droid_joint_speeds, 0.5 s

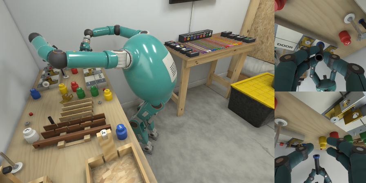R joints 115 46 -71 91 -67 55 67, 513 113 1009, -1 68 -73, -100 0 0, 25, tips 0 -22 145, 12 20 147, -12 20 147. L joints 116 87 -76 85 -47 85 13, 531 262 1057, 0 -54 -84, 97 -22 14, 5, tips 0 13 145, 12 -10 147, -12 -9 147. Torso joints 400. Base. Camera -387 948 1443, 36 -73 -57, -92 -40 -7

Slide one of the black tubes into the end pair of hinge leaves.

[-0.03, -0.08, -0.02, -0.05, -0.04, -0.08, 0.00, 0.81, 0.000, 0.000, 0.000, 0.000, 0.000, 0.000, 0.000, 0.000, 0.000, -0.28, -0.02, -0.07, 0.32, 0.24, -0.61, 0.80, 1.00, 0.000, 0.000, 0.000, 0.000, 0.000, 0.000, 0.000, 0.000, 0.000, 0.000, 0.000, 0.000, 0.000]
